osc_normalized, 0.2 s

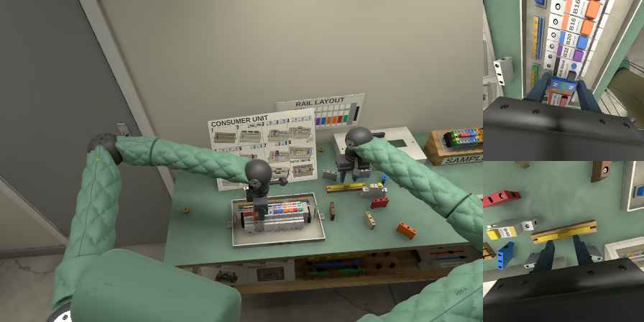R 778 -375 70, 0 0 -100, -22 98 0, 37. L 586 -59 86, 0 0 -100, -98 -22 0, 54. Camera 9 -181 992, 65 19 -73, 18 -98 -10

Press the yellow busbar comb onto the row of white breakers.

[-0.002, 0.001, 0.002, 0.000, 0.000, 0.000, 0.33, -0.004, 0.004, 0.083, 0.000, 0.000, 0.000, 0.02]
